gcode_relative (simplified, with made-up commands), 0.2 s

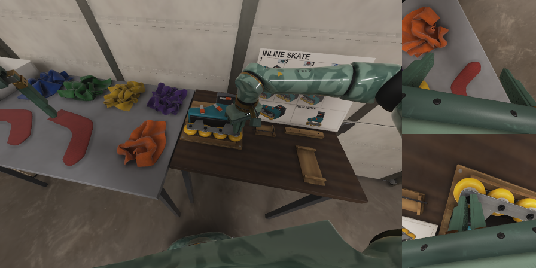R 481 -208 887, 0 -1 -100, -21 98 -1, 6. L 398 320 1108, 0 0 -100, -45 89 0, 110. Base. Camera 159 -12 1317, 60 -10 -80, -16 -99 0

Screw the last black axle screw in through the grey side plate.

T1 G91 G1 X0.2 Y0.3 Z-3.0 A0.0 B0.0 C0.0 S0.3
